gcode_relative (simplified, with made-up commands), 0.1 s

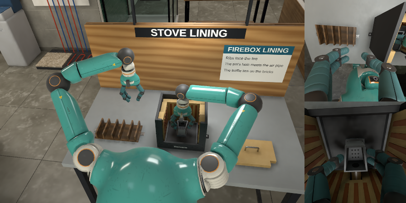R 443 -100 72, -1 0 -100, -1 100 0, 55, tips 0 -36 145, 12 35 146, -12 36 146. L 420 137 271, 0 -1 -100, 0 -100 1, 29, tips 0 23 145, 12 -23 147, -12 -22 146. Base. Camera -442 -158 1038, 73 17 -66, 17 -98 -7

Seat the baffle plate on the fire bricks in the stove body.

T1 G91 G1 X0.0 Y0.0 Z2.9 A0.0 B0.0 C0.0 S55.6
T2 G91 G1 X0.0 Y0.0 Z0.0 A0.0 B0.0 C0.0 S28.9
